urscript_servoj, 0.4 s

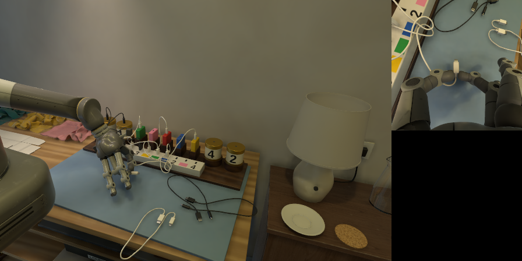R joints -74 92 -64 104 -99 -56 -15, 542 53 69, 7 -53 -85, -96 -25 7, 5, tips 0 -17 158, 30 100 175, 0 12 161, -30 104 172. Torso joints 975. Base. Camera -74 -423 627, 84 30 -45, 36 -93 4
servoj([-1.2869, 1.6039, -1.1216, 1.8220, -1.7278, -0.9811, -0.2705])
rq_move(246)
set_thumb([0.000, -0.017, 0.158])
set_index([0.030, 0.100, 0.175])
set_middle([0.000, 0.012, 0.161])
set_ring([-0.030, 0.104, 0.172])
set_torso([0.975])
set_base([0.000, 0.000, 0.0000])

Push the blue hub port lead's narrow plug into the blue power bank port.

servoj([-1.2609, 1.5049, -1.1755, 1.8858, -1.6808, -1.0169, -0.3668])
rq_move(255)
set_thumb([0.000, -0.012, 0.155])
set_index([0.030, 0.096, 0.176])
set_middle([0.000, 0.004, 0.157])
set_ring([-0.030, 0.102, 0.173])
set_torso([0.977])
set_base([0.000, 0.000, -0.0004])
